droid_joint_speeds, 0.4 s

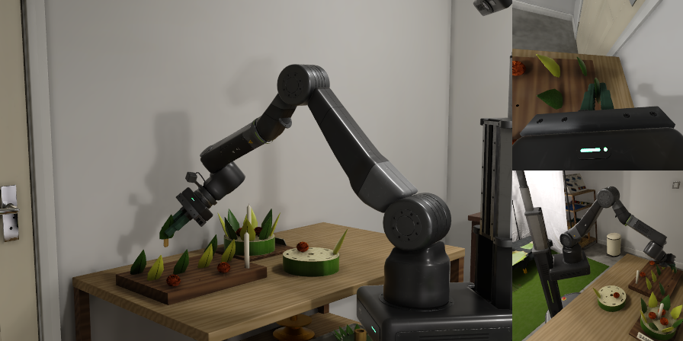R joints 43 52 64 59 44 59, 636 -403 141, 76 10 -64, 46 -78 42, 9. Torso joints 450. Base. Camera 536 1431 533, -8 -99 -13, -100 8 -1

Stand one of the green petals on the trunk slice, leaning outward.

[0.03, -0.48, 0.56, 0.01, -0.56, 0.42, 0.92, 0.000, 0.000, 0.000, 0.000]
